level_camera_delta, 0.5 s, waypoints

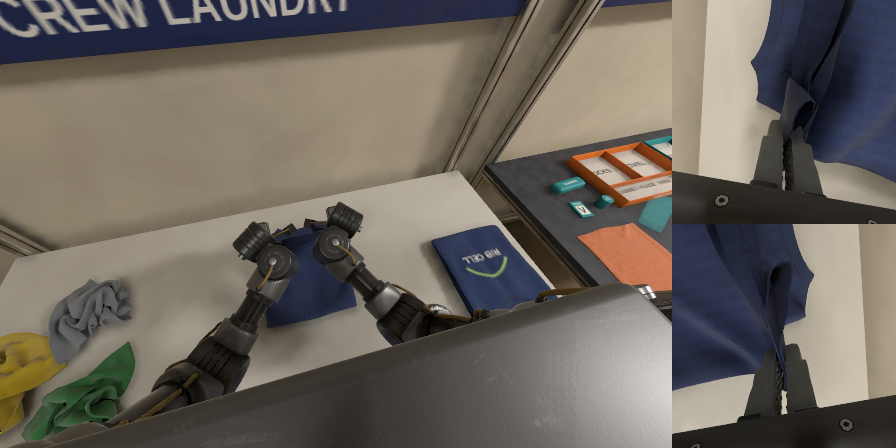R -6 659 455, -13 87 48, -22 -50 84, 6. L -215 659 393, -13 86 48, 23 50 -84, 5. Base. Head -14 54. Camera 1604, 0 81 58, 100 0 0

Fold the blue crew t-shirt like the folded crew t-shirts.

R490535525460500489499 L490530525460500489495 B500500500
